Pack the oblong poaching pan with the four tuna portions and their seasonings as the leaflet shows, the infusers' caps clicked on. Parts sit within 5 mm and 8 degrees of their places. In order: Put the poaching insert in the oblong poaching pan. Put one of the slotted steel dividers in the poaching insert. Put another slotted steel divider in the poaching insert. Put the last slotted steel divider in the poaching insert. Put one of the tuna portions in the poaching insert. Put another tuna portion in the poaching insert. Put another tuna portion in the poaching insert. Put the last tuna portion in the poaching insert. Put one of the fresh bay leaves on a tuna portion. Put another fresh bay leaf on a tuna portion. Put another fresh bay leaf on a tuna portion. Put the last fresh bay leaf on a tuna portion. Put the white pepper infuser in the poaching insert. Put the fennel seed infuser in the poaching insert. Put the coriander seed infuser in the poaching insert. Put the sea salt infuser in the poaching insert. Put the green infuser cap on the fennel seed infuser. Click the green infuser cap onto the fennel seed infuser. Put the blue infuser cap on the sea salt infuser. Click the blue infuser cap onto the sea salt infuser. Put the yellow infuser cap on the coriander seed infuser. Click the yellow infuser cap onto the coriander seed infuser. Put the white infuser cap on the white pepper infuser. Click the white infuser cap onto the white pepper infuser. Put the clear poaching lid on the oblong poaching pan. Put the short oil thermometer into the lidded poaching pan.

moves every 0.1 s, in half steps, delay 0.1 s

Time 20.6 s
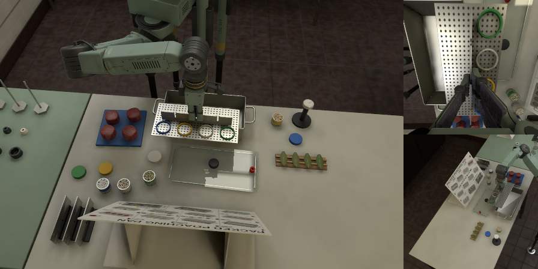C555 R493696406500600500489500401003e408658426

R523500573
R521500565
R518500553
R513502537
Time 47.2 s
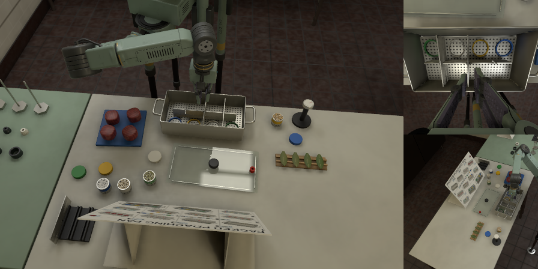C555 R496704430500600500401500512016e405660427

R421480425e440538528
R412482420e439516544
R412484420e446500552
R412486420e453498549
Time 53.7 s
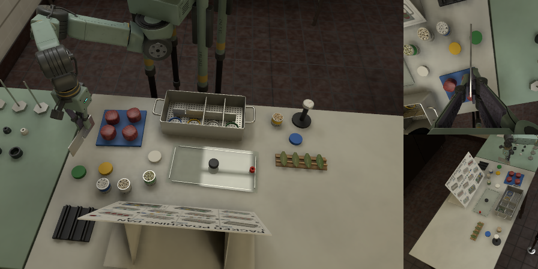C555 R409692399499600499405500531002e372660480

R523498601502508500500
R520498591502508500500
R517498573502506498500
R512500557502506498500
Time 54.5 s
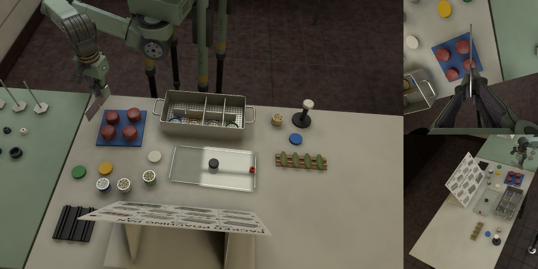C555 R415692426500600500408500538002e371660499

hold
R500498500 B499501501
B494505509
B484513525
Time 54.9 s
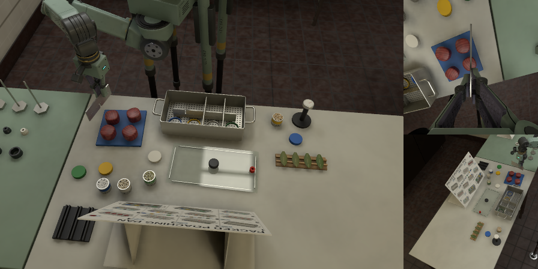C555 R416692426500600500407500538002e372660499

B472523543
B462530557
B457533563
B455534565
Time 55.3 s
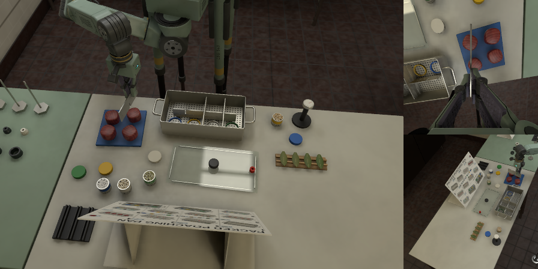C555 R450692427500600500403500524002e395660493

B459531559
B467525549
B479516533
B492507514
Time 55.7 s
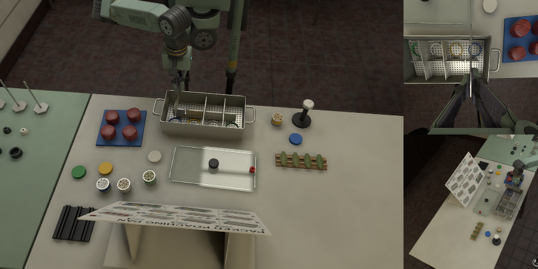C555 R482691434499600500400499510002e419660491

hold
hold
hold
hold
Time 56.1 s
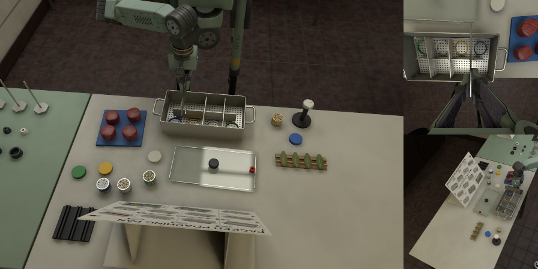C555 R483692434500600500400500509002e419660491

hold
R500486500
R500472502
R499474506500502500500
R498490508
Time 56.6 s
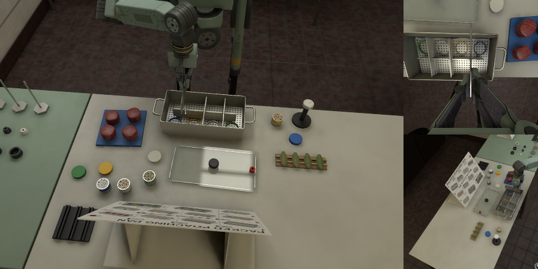C555 R483688434500600500400500509002e420658491

R498514510
R498534508500502500500
R499544506
R500542502
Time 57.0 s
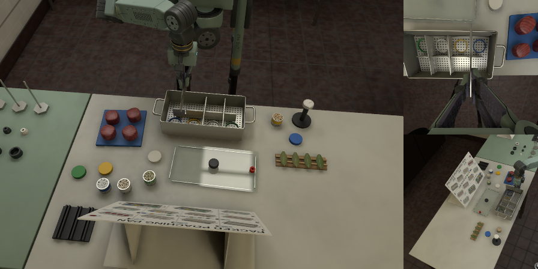C555 R482692436500600500401500511002e418661493

R500532500
R500520500500502500500
R500510502
hold
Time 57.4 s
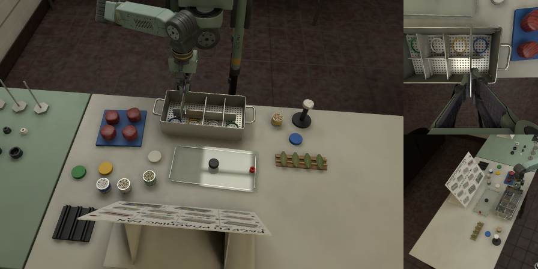C555 R482698436500600500401500512002e417663494

hold
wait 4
R498498500
hold
hold
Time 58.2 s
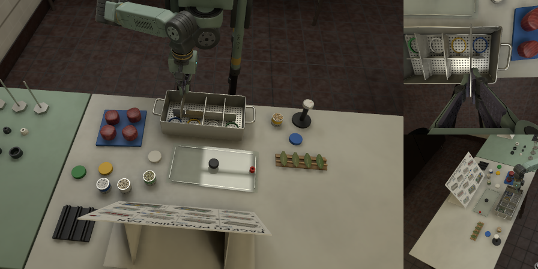C555 R482698436500600500401500512002e417663494

hold
R502510499500498500500
R505520497
R505530497
R502538499
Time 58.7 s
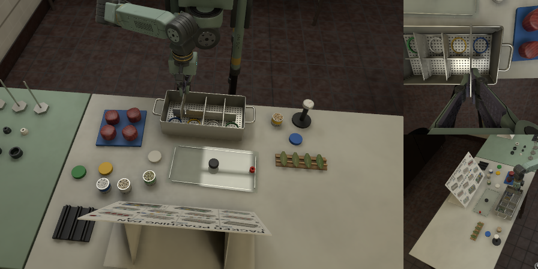C555 R483701436500600500401500511002e417664493

R500548500
R500552500
R500550500
R500544500
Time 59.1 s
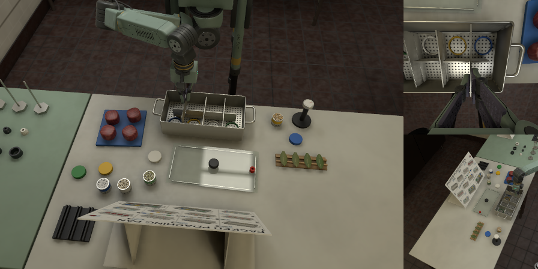C555 R483711436500600500401500511002e415669493

R500532500
R500520500
R500510502
hold
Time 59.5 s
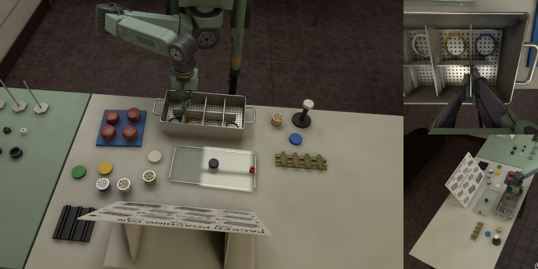C555 R483717436500600500401500511002e415671493

hold
hold
R500500500500500500510
R500500500500500500508
hold
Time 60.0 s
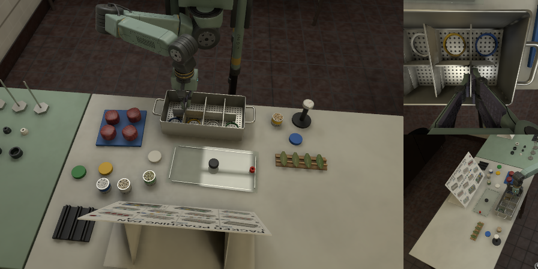C555 R483717436500600500401500511007e415671493

hold
R500488500
R500468500
R500452500
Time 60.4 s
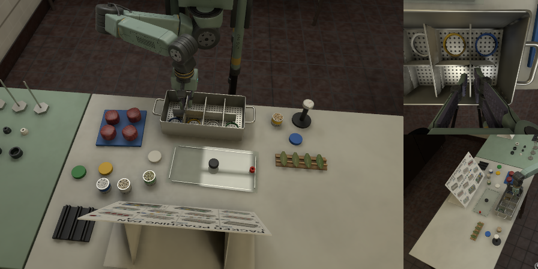C555 R483716436500600500401500511014e415670493

R498446500500504500500
R486448497500514500500
R468452495500526500500
R448458492500534500540
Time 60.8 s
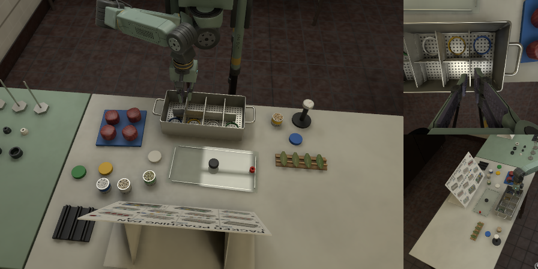C555 R481705435500600500401500517014e416664496

R434468491500538500540e497492538
R429478488500540500540
R427488487500540500540
R425496489500540500533
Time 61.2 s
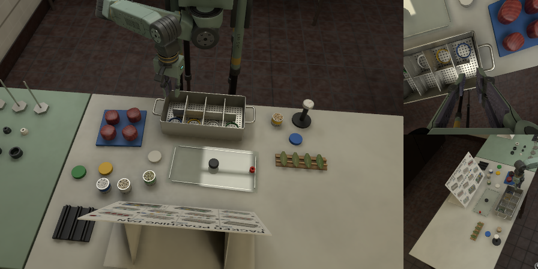C555 R468699433501600500410500543031e416663504

R423504488500540502500
R423510488500538502500
R427518487500538500500
R429526488500540500500
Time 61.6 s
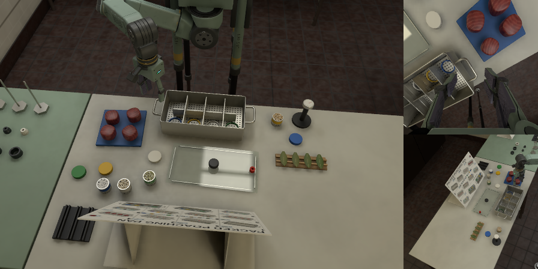C555 R452700431500600500425500566060e415664510

R433534488500540502500
R439538490500538502500
R450540493500534502500
R464536496500526500500
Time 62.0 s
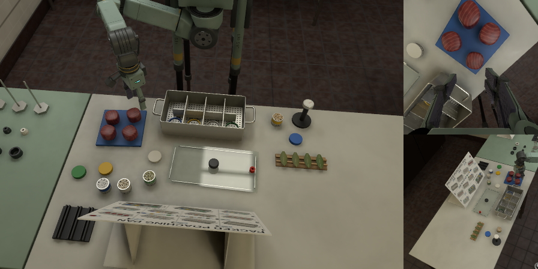C555 R439707429501600500446500584060e415666514

R478526497500518502500
R490514498500510502500
R498506500
R500502500500502500500
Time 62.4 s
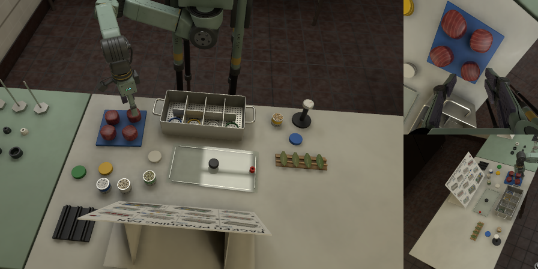C555 R435712428500600500456500590060e414667515

hold
hold
hold
R502510499
R502522499500502500500
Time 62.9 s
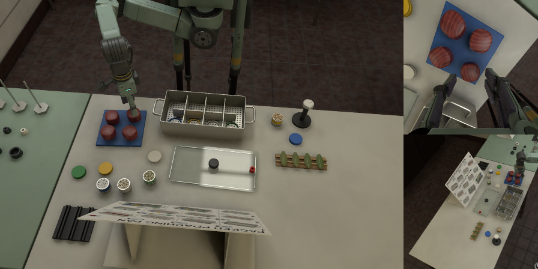C555 R435712428500600500457500590060e414667515

R502530499
R500528498
R500520500
R500512500
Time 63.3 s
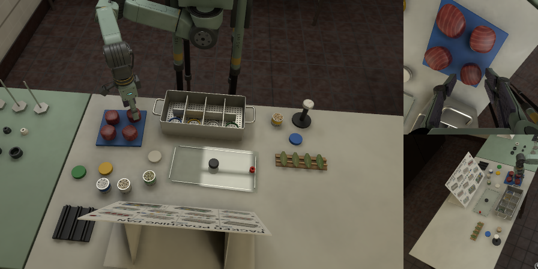C555 R435718428500600500458500591060e414669515

hold
R500502500
R500500500500502500483
hold
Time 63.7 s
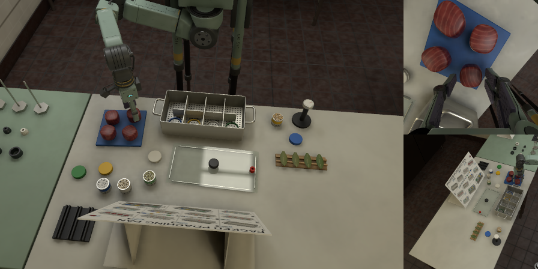C555 R435719428500600500458500591060e413670515

R500500500500500500500
hold
hold
hold
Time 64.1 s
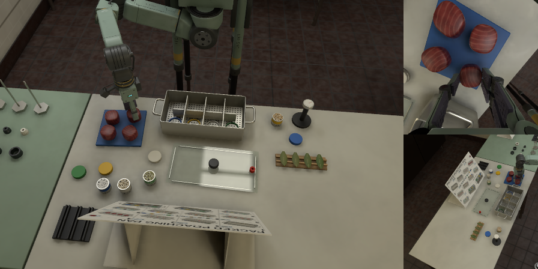C555 R435719428500600500458500591045e413669515

hold
hold
R500480500
R500460500500496500500e503490497
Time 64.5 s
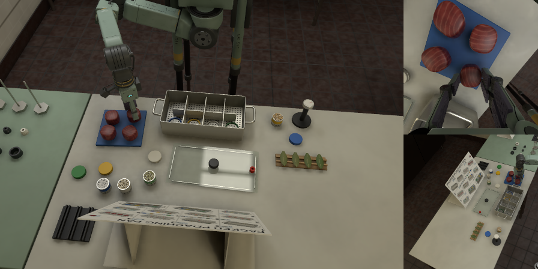C555 R435717428500600500458500591044e414669515

R502446500500484500500
R506444499500470500500
R510446500500462500500
R515450499500460500500
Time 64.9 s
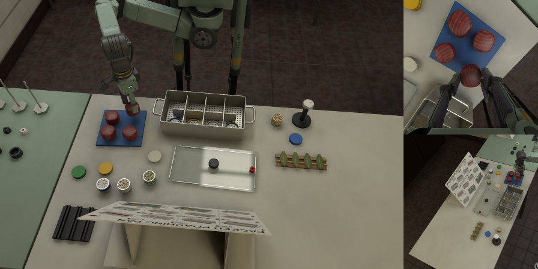C555 R436706428500600500443500582044e414666513

R520454501500460500500
R526456502500460500500
R534460502500460500500
R541464501500460500500
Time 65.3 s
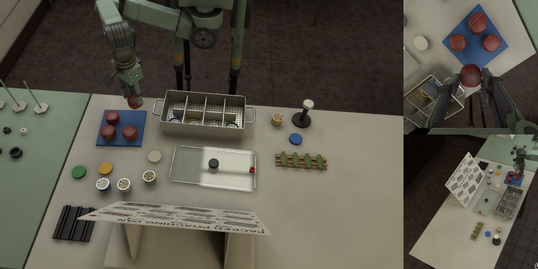C555 R441697428500600500422500563044e415664510

R547468503500460500500e506484481
R551472502500460500500e515466489
R551474502500462500500e515468487
R555476503500460500500e509482479
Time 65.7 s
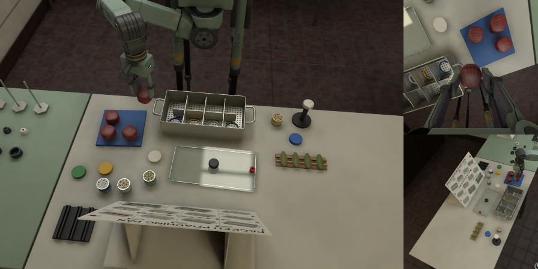C555 R451691428500600500408500538044e417659507

R557480503500460498500
R555482503500462498500
R557484503500462498500
R557486503500460500500
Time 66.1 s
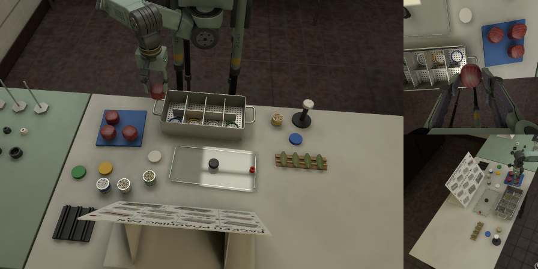C555 R463687429500600500401500511044e418658501

R559492501502460500500
R559494501502460500500
R559494501500460500500
R559496503500460500500
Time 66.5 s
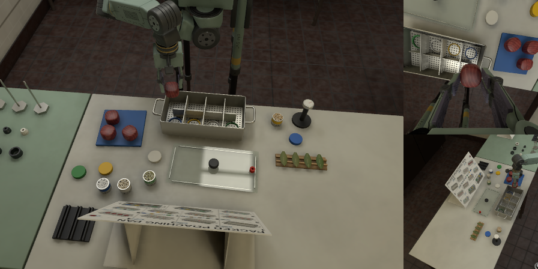C555 R475686429499600500402499483044e420657493

R559500503500460498500
R559502503500462498500
R559504501500462498500
R561506502500460500500
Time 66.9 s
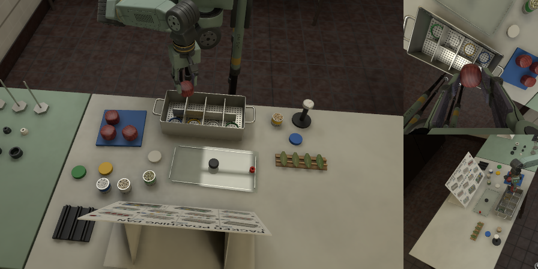C555 R487686430500600500410500456044e422658483

R559508501500460500500
R559510503500460500500
R557514503500460498500
R557516503500460498500
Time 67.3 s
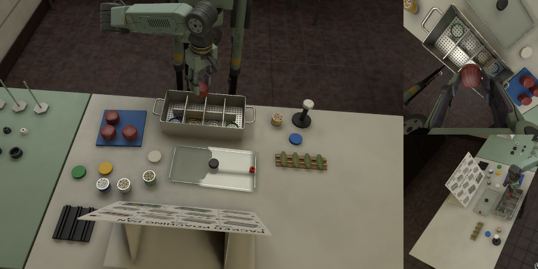C555 R499688431500600500426500432044e427658473

R555518503500460500500
R555520503500462500500
R553524502500462500500
R553526502500462498500
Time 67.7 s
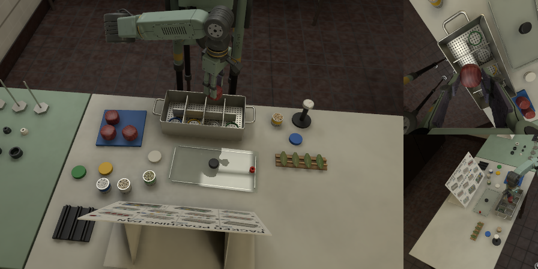C555 R511692431499600500448500415044e432660463

R551528502500460498500
R551528502498460500500
R547528503498462500500
R542530504500464500500
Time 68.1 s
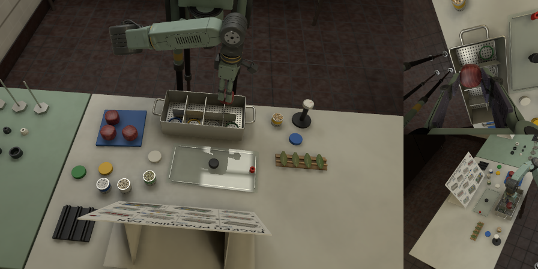C555 R521698431499600500474500403044e438664453

R529526501500472498500e516514477
R516520500500480498500e506502493
R504510501500490500500
hold
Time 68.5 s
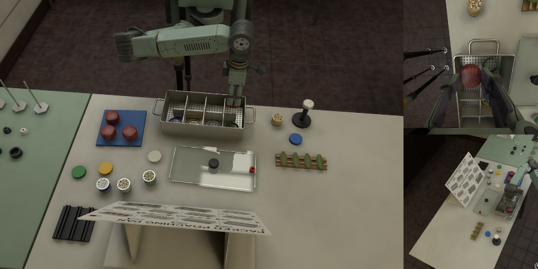C555 R525703432500600500489500401044e440665450

hold
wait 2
R502504500
R504512501
R502524500
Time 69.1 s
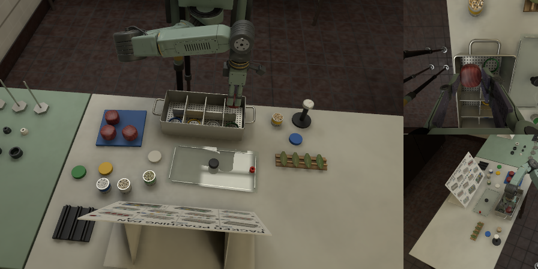C555 R525704432500600500489500401044e440665450

R500534500
R500538500
R500536500
R500528500
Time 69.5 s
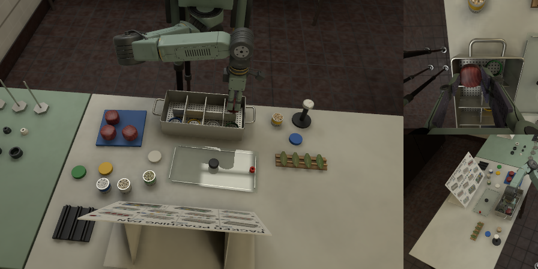C555 R525711432499600500489500401044e439668449

R500518500
hold
hold
hold
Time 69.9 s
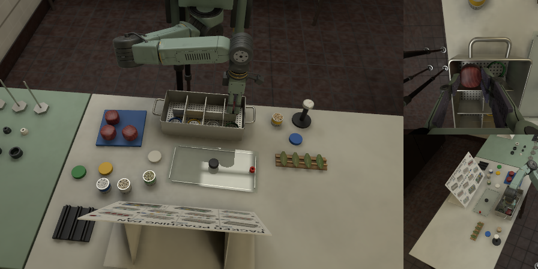C555 R525713432500600500489500401044e439670449

R500500498500498500504
hold
R500490500
R500472502
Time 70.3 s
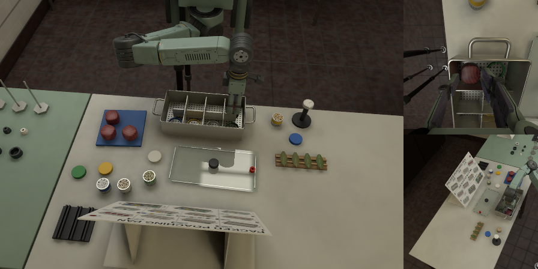C555 R526713432500600500490500401048e439669449

R496460499
R490462498500496500500
R473464492500488500500e484486523
R448466486500480500500e467484544
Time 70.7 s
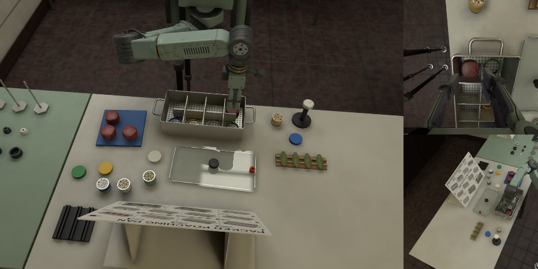C555 R523705431500600500493500400048e438666451

R421470479500476500512e452482567
R403474475500472500500e446494574
R393480473500470500500e447500576
R392486471500468500500e454502575
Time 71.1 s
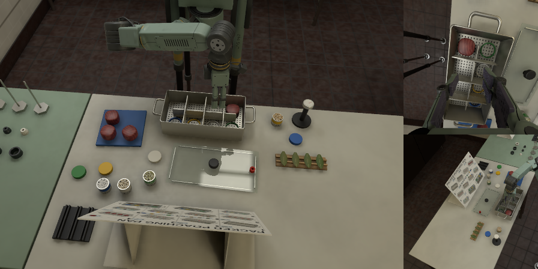C555 R505699426501600500513500401059e428665466

R391492473500470502500e461492577
R389496472500470502500e470488577
R387500472500468502500e474496568
R390506470500468502500e478500559
